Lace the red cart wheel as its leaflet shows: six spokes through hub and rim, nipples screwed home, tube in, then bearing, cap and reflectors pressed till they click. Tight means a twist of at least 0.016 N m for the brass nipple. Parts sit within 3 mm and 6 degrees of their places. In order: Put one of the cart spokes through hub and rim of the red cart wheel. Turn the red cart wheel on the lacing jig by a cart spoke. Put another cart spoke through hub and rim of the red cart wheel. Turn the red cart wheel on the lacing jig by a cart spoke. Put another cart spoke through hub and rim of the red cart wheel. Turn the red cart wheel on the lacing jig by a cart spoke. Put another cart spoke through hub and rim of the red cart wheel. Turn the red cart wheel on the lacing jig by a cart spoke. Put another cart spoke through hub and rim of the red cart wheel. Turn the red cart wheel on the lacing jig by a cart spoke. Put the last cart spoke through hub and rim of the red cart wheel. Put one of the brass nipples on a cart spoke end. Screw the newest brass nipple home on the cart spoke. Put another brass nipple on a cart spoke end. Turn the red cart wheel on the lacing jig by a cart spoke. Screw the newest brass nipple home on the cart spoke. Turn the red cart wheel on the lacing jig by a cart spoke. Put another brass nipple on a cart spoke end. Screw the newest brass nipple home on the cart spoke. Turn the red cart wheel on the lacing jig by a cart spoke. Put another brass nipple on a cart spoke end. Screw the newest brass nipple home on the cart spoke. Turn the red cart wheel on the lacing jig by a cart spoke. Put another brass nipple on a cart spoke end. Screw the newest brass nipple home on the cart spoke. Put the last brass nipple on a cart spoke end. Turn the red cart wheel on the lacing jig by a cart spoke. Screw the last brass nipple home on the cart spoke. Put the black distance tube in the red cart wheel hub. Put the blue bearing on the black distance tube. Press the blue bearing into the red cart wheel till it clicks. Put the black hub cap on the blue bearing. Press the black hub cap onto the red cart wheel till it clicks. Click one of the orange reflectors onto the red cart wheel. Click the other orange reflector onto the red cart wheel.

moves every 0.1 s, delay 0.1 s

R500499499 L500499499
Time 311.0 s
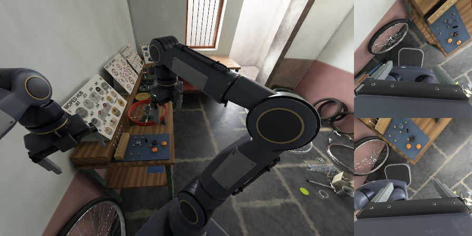C542 R493578345500600500568500574110e549535292 L430583300500600500568500574110e433533222 E453542

E509502
L500500498 E533506
E565513
E598519
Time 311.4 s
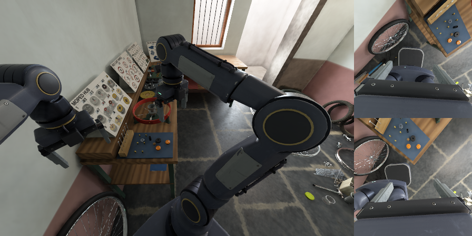C543 R507578346500600500576500565110e556535287 L438582308500600500576500565110e432532230 E460543

E621523
R500499498 E632525
E627524
E607521
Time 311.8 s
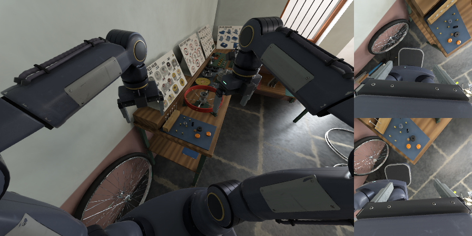C549 R565576329500600500598500518110e578533253 L487580331500600500598500518110e443530267 E490549

E574514
hold
hold
hold
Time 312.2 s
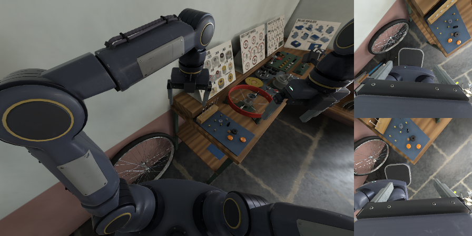C552 R588575310500600500600500492110e581532234 L513579332500600500600500492110e454530282 E505552

hold
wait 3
B499498502
B496493506
B491485513
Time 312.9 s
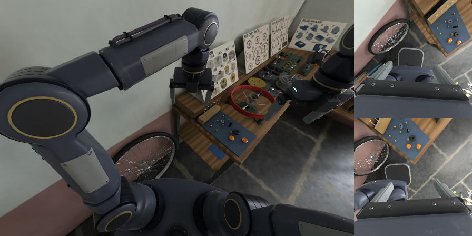C552 R588575310500600500600500492110e582532233 L513579332500600500600500492110e455530281 E505552

B487477520
B483469528
B479463533
B476456538
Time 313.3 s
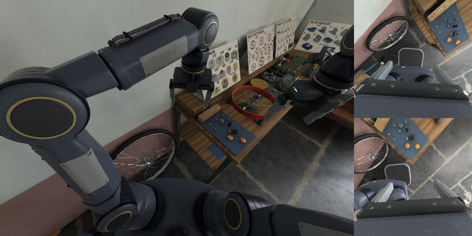C552 R588575310500600500600500492110e583532233 L513579332500600500600500492110e456530280 E505552

B473450543
B472447546
B469442551
B468439553
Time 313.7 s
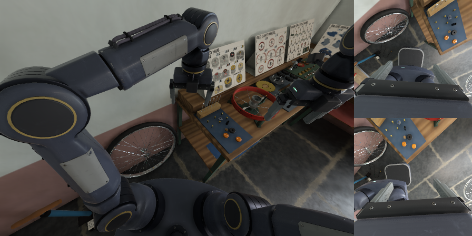C552 R588575310500600500600500492110e585532233 L513579332500600500600500492110e457530279 E505552

R501500498 B468439553
B468438554
B469441552
B470443550
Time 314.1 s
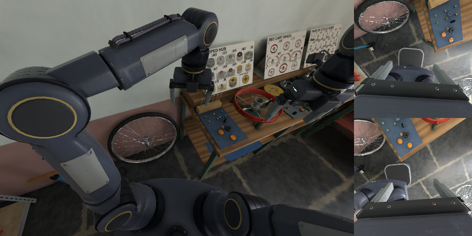C552 R588575310500600500600500492110e584532234 L513579333500600500600500492110e456530280 E505552

B470445548
B472449545
B475454540
B479461534
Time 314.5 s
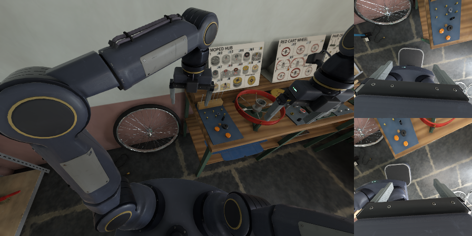C552 R588575310500600500600500492110e583532234 L513579333500600500600500492110e455530280 E505552

B482468528
B486475522
B491483515
B496492507
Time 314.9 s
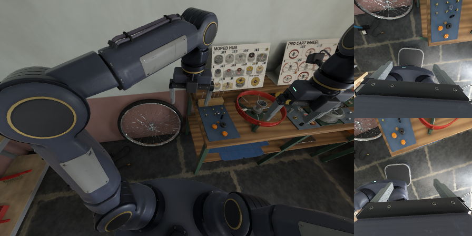C552 R588575310500600500600500492110e580532234 L513579333500600500600500492110e453530283 E505552

B499496502
B501492502
B502484504
B503475505
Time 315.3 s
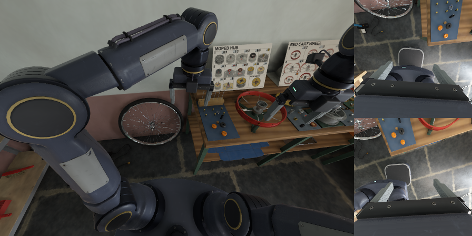C552 R589575310500600500600500492110e582532234 L513579332500600500600500492110e455530282 E505552

B504468507
B506460509
L500499499 B507453510
B508447511
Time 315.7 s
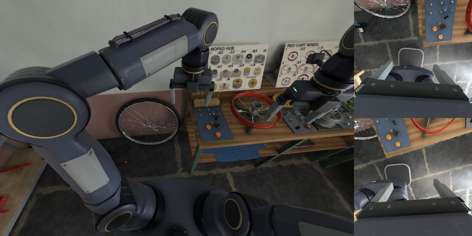C552 R589575310500600500600500492110e582532234 L513579332500600500600500492110e455530282 E505552

B508443513
B509438514
B509435514
B510432514
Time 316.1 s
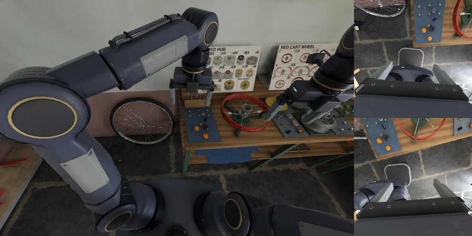C552 R588575310500600500600500492110e581532234 L513579332500600500600500492110e454530282 E505552

B510430515
B510431515
B510431515
B510433515
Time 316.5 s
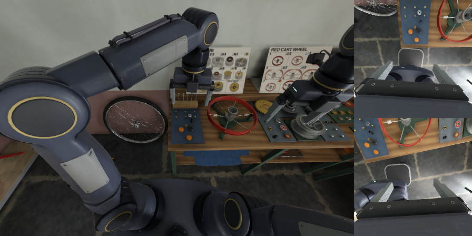C552 R588575310500600500600500492110e584532234 L513579332500600500600500492110e457530282 E505552

B509435515
B509438514
B508444512
B507448511
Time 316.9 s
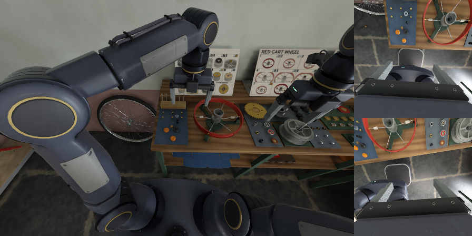C552 R588575310500600500600500492110e581532234 L513579332500600500600500492110e454530282 E505552

B506455510
B505462509
B504469507
B504476505
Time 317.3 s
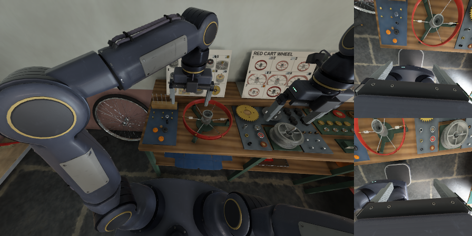C552 R588575310500600500600500492110e582532234 L513579332500600500600500492110e455530282 E505552

B502485503
B501493501
hold
hold
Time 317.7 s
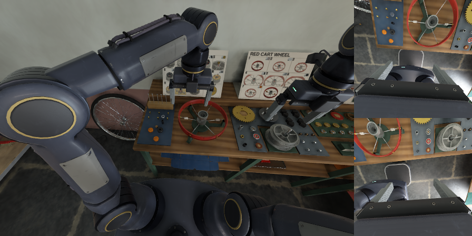C552 R588575310500600500600500492110e581532234 L513579332500600500600500492110e453529282 E505552

hold
hold
R491514514504491502460 L483512505512500499460
R481529529507482503460 L466525511524500498460
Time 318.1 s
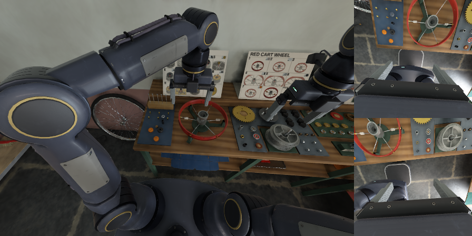C552 R587577312499600502600502497110e581532234 L511581333500600506600500492110e450529280 E505552

R476535534509478504460 L458529513529500497460
R477535534509477504500 L460529515529500497460
R479535535510478504460 L464529518528500498460
R479535535510478504460 L468530522527500498460
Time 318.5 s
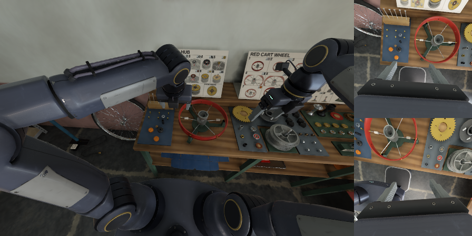C552 R579591326492599511596505526075e583531242 L496593340503590542600500492072e432529266 E505552

R479535535509478505460 L473530527525499498460
R478535535509478505460 L478530531522500498461
R480534533509479504460 L487527534518500498500
R481533532509480504460 L493525536515500499500
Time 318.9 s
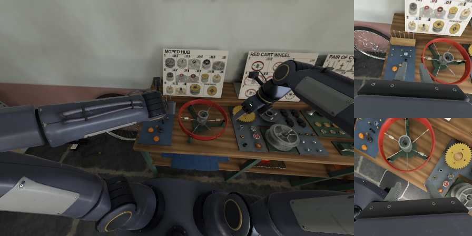C552 R569608343478596520580506560043e584532256 L485608354505568573600500493016e431529266 E505552

R481533532509480504472 L498523539512500499500
R480534532509480504500 L502522542509500499500
R480539527508484503500 L505522544507500499500
R482544521506489502500 L507522545506500499500
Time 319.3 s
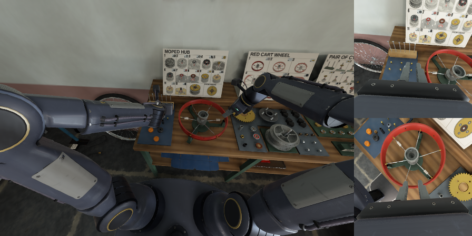C552 R561621355468592523562502579015e586536273 L485617369506558581600500492016e445530281 E505552

R484542514503494501500 L508521545506500499500
R487535509 L507520544506500499500
R488532507 L505521541505499500500
R488528507 L504520535504499500500e516521535
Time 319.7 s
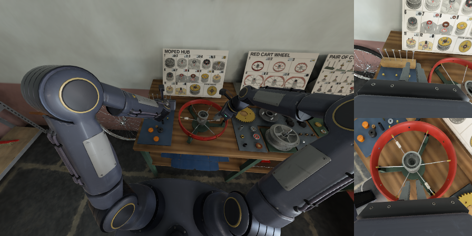C552 R554641361465591523556500583015e587541285 L488628390506552585600500493016e454537300 E505552

R492518504 L504519532e513520530
L502519530e509520528
R499499499 L501513519e505514519
Le502507508
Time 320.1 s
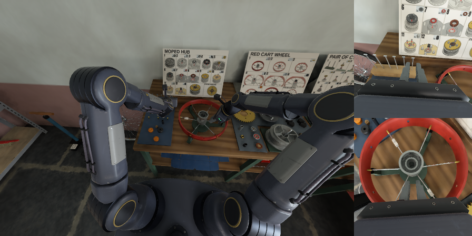C552 R552645362465591523556500583015e586543289 L490636402506550586600500493016e458545311 E505552

L499499500
hold
hold
hold
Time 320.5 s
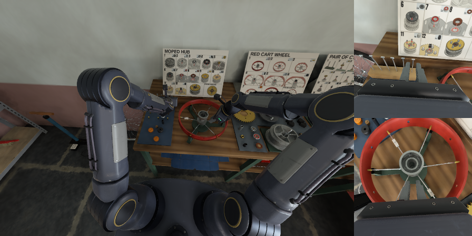C552 R552645362465591523556500583015e586543289 L490636402506550586600500493016e458545311 E505552

hold
L499498499
hold
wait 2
L501503505
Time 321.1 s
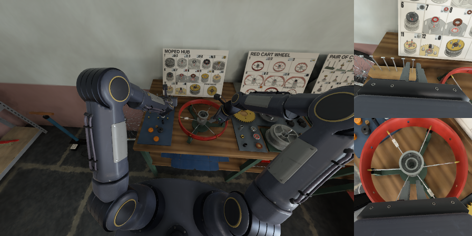C552 R552645362465591523556500583015e586543289 L490636403506550586600500493016e458545311 E505552

L501507512
R500499499 L501509514
L501508513
L501504507
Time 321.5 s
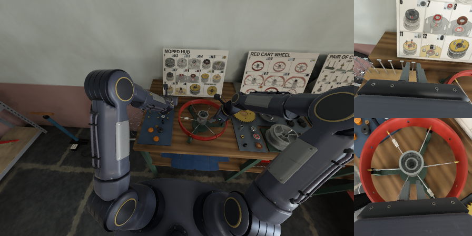C552 R552645362465591523556500583015e586543288 L490639409506550586600500493016e459549315 E505552

hold
hold
L499499499500500500484
hold
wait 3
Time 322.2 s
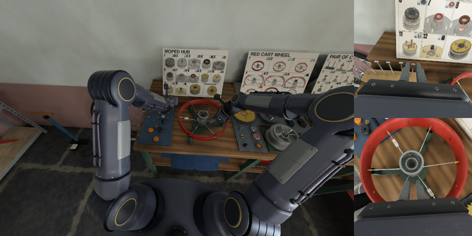C552 R552645362465591523556500583015e586543288 L490639409506550586600500493008e459550316 E505552

hold
hold
hold
L499489499
L499478499e503488487
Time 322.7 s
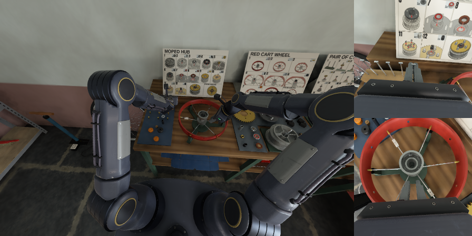C552 R552645362465591523556500583015e586543288 L490638409506550586600500493002e459549315 E505552

L499467499e505482480
L499462499e507481476
L501469497498499499500e516484476
L502481494495497498500
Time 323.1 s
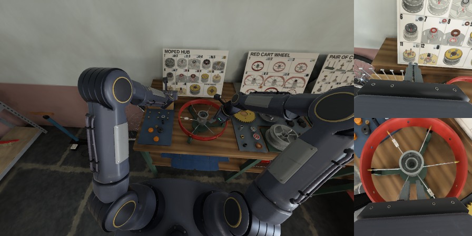C552 R552645362465591523556500583015e586543289 L490624408506551586600499493002e463541305 E505552

L503486494494495498500
L504485494495495497500e521494483
L505486494495495497500
L503491492493495496500e493496496
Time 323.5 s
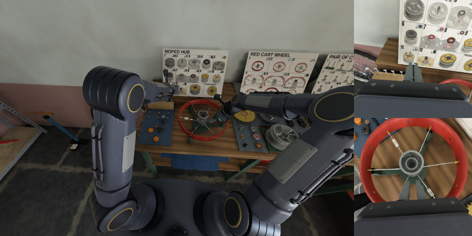C552 R552645362465591523556500583015e586543289 L492618406502558582600495501002e470538298 E505552

L505493491492495496500e483497501
L505494490490493495500e478499506
L507495489488491494500e480501508
L509497487486491493500e486503509
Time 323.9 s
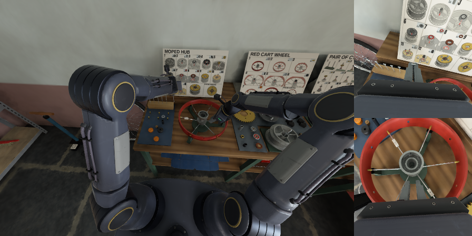C552 R552645362465591523556500583015e586543289 L495616402499569573599488512002e463538299 E505552

L510499488486491493500e492505510
L511501489486490493500
L511504489486490494500
L511505490486490494500
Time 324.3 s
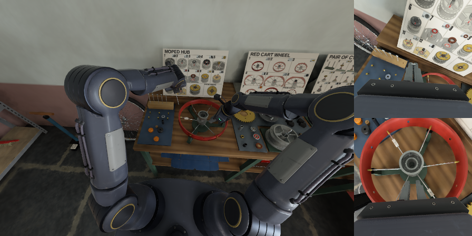C552 R552645362465591523556500583015e586543289 L499616398498581558595483527002e461540303 E505552

L511506490486490493500
L511507490486491493500
L512508491486491493500
L511509492487490493500
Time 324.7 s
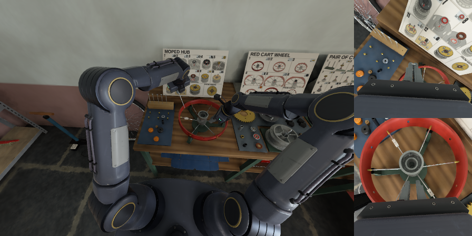C552 R552645362465591523556500583015e586543289 L504619394499592539588482544002e463544309 E505552

L511509491487490493500
L511508491487490493500
L512508491486490493500
L511508491486491494500
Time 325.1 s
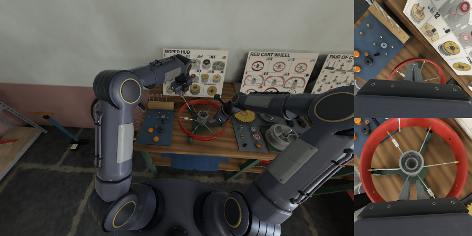C552 R552645362465591523556500583015e586543288 L510624390506598518577484562002e466550315 E505552

L511508491487491494500
L512508491487490493500
L512509491486490493500
L512512491486491493500
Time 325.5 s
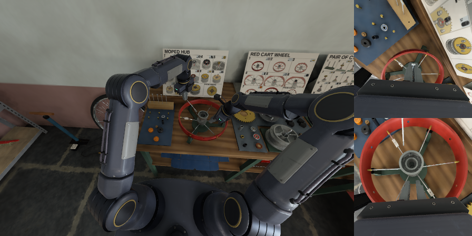C552 R552645362465591523556500583015e586543288 L516628387514599499565492575002e468557321 E505552

L512516490487491494500
L511517490490492495500
L512515490493494496500
L509510493496497497500
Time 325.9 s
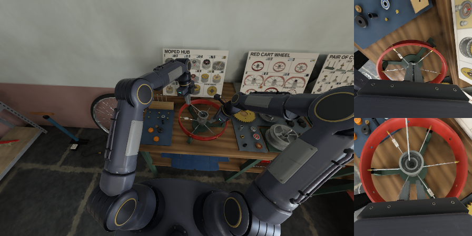C552 R552645362465591523556500583015e586543288 L520634384522597486556499583002e469563325 E505552

hold
hold
hold
hold
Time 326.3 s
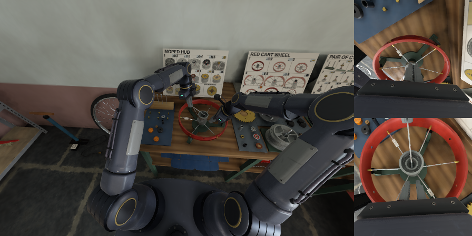C552 R552645362465591523556500583015e586543288 L522636383524596484555500583002e469563326 E505552

R497499501 L500500498
R495499502 L501501497
R495498503 L501501497
R496498503 L501500497
L502500497
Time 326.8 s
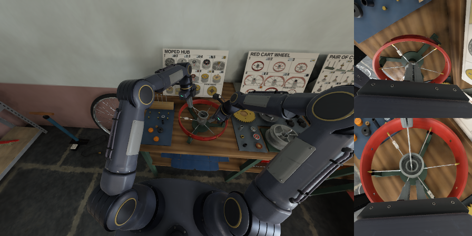C552 R551645364465591523556500583015e585543290 L523637382524596484555500583002e469563325 E505552

L503500497
R499499499 L503501497
L503501497
L503501497
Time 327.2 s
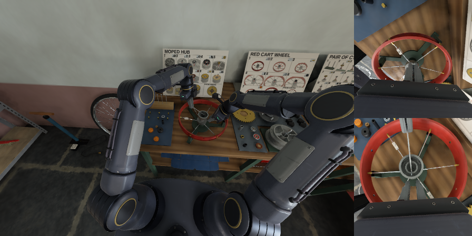C552 R550645364465591523556500583015e585543290 L525637381524596484555500583002e470563325 E505552

L503500496
hold
L500499498
hold
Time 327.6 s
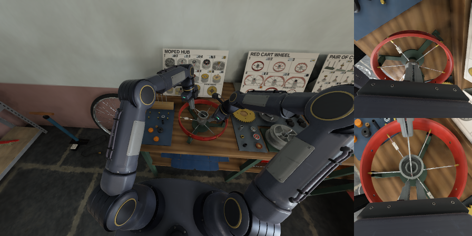C552 R550645364465591523556500583015e585543290 L526638380524596484555500583002e470563325 E505552

hold
L506502495
L513504491499500499500
L516505488
L515505489499501498500
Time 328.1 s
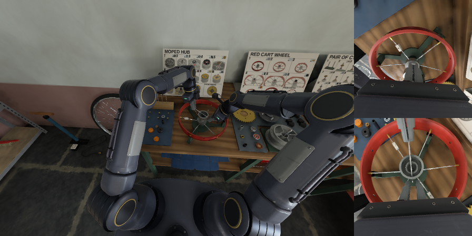C552 R550645364465591523556500583015e585543290 L529639378524596483555500583002e472563325 E505552

L512504491
L507502494
hold
L500500498
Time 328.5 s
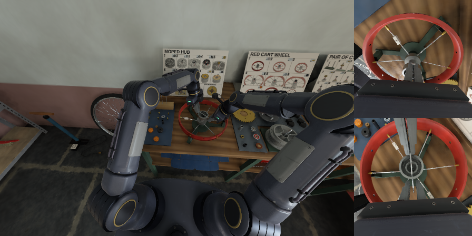C552 R550645364465591523556500583015e585543290 L534641375526595482556500583002e473563324 E505552

hold
R499499499500500500485
hold
hold
hold
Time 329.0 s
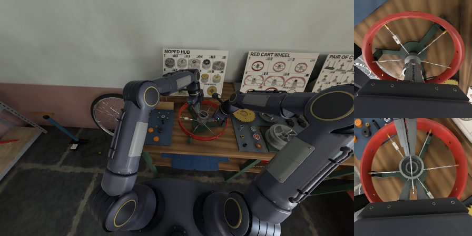C552 R550645364465591523556500583003e585543290 L534641375526595482556500583002e473563325 E505552

hold
hold
L499499499500500500514
hold
hold
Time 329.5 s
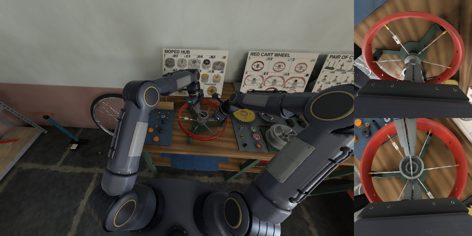C552 R550645364465591523556500583002e585543290 L534641375526595482556500583007e473563325 E505552

hold
hold
hold
R502500497 L494489502501501500500
R506501494 L484471507503502501500
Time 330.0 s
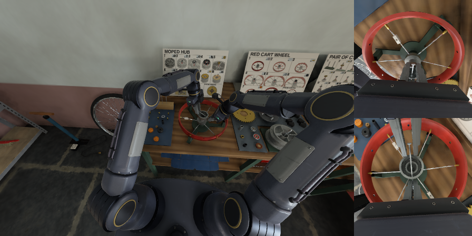C552 R551645364465591523556500583002e585543289 L533639375525595482556500583016e473563324 E505552

R512503491 L477464509507504503500
R516504488 L477471505511507505500
R519505486 L478479502513509507500
R520505485 L481485501514509507500
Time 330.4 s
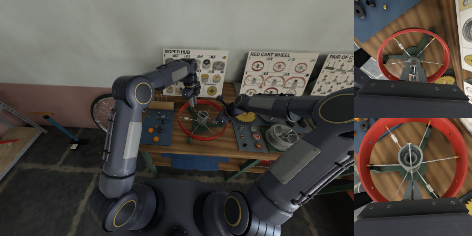C552 R557647359465591524556500583002e589543286 L524627378518598494564493576016e469554318 E505552

R518504487 L482488500514510507500
R512503490 L482489499514509507500
R508501493 L482489499514509507500
R506500495 L482490500514509507500
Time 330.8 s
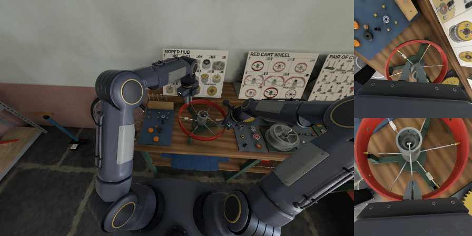C552 R564649355465591523556500583002e592543283 L516622378508599514575485564016e465545309 E505552

R503500496 L483491500514509507500
R503500497 L482492501514510507500
R503500497 L482493502514510507500
R503500497 L481495503514509507500
